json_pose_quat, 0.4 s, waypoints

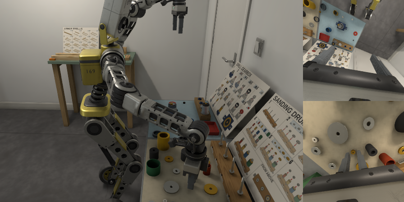R 309 -696 25, 0 1 -100, 51 86 0, 22. L 401 -47 452, 0 0 -100, 0 100 0, 110. Base. Camera 83 -1243 613, 13 89 -43, 99 -15 0
{"right": {"position": [0.309, -0.696, 0.025], "rotation": [0.002, -0.266, -0.964, -0.002], "gripper": 0.022}, "left": {"position": [0.401, -0.047, 0.452], "rotation": [0.001, 0.000, 1.000, -0.001], "gripper": 0.110}, "base": [0.000, 0.000, 0.000]}

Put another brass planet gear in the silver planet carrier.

{"right": {"position": [0.309, -0.697, 0.013], "rotation": [0.001, -0.266, -0.964, -0.002]}}
